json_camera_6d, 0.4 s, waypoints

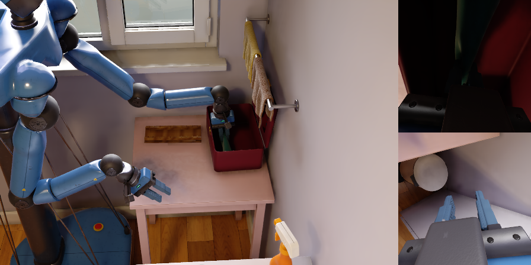R -128 219 1769, 73 49 47, 68 -58 -45, 39. L 109 17 2124, 12 75 66, 99 -13 -3, 14. Base. Camera 1468, 0 -75 -66
{"right": {"position": [-0.128, 0.219, 1.769], "rotation": [-0.053, -0.650, 0.758, 0.682, -0.578, -0.449], "gripper": 0.039}, "left": {"position": [0.109, 0.017, 2.124], "rotation": [-0.059, -0.654, 0.754, 0.991, -0.130, -0.035], "gripper": 0.014}, "base": [0.000, 0.000, 0.000]}

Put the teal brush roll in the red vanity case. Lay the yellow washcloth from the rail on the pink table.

{"right": {"position": [-0.128, 0.219, 1.769], "rotation": [-0.053, -0.650, 0.758, 0.682, -0.578, -0.449], "gripper": 0.039}, "left": {"position": [0.099, 0.023, 2.128], "rotation": [-0.059, -0.653, 0.755, 0.997, -0.080, 0.009], "gripper": 0.007}, "base": [0.000, 0.000, 0.000]}
